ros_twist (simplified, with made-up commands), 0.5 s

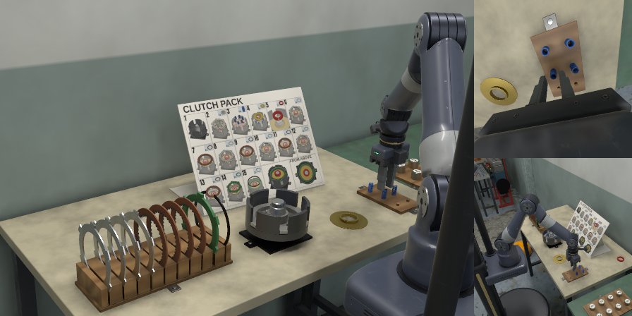R 446 -259 55, 0 -1 -100, 6 -100 1, 26. Base. Camera -586 985 749, 76 -53 -38, -56 -83 5

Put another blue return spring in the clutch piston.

twist: {linear: {x: 0.001, y: 0.000, z: -0.032}, angular: {x: 0.00, y: 0.00, z: 0.00}}
gripper: {position: 0.026}
cmd_vel: {linear: {x: 0.000, y: 0.000}, angular: {z: 0.000}}
